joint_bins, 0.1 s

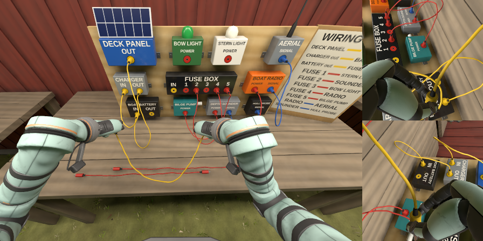R joints 43 12 -20 138 69 -142 23, 448 -83 226, 60 -29 -74, 43 90 -1, 4, tips 15 28 104, 15 51 105, 6 38 53. L joints 32 45 -5 141 76 -114 14, 460 237 217, 56 37 -74, -53 84 1, 4, tips 14 -28 104, 14 -50 105, 6 -38 53. Torso joints 233. Base. Head 0 36. Camera 153 6 561, 72 0 -70, 0 -100 0

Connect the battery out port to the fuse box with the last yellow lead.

128 128 128 128 128 128 128 0 128 128 128 128 128 128 128 128 128 128 128 128 128 128 128 128 0 128 128 128 128 128 128 128 128 128 128 131 137 128 128 128
